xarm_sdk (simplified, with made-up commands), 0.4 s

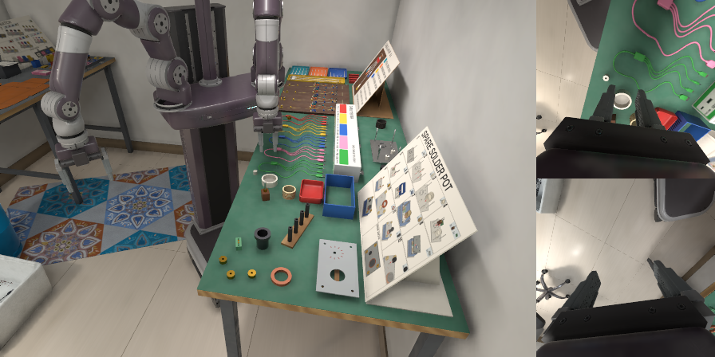R 238 -500 939, 0 0 -100, 0 100 0, 94. L 285 55 907, 1 1 -100, 48 88 2, 37. Base. Camera 1131 -452 1482, -70 42 -58, 51 86 0
right.set_servo_cartesian([238.4, -500.1, 939.3, 180.0, -0.1, -180.0])
right.set_gripper_position(850)
left.set_servo_cartesian([285.4, 54.6, 906.9, 179.0, 0.1, 151.2])
left.set_gripper_position(331)
base.move(0.0, 0.0, 0.0)

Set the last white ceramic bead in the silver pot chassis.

right.set_servo_cartesian([238.2, -500.2, 939.3, 179.9, -0.1, -180.0])
left.set_servo_cartesian([269.0, 3.5, 861.6, 179.6, -0.1, 150.5])
base.move(-0.1, 0.1, 0.0)
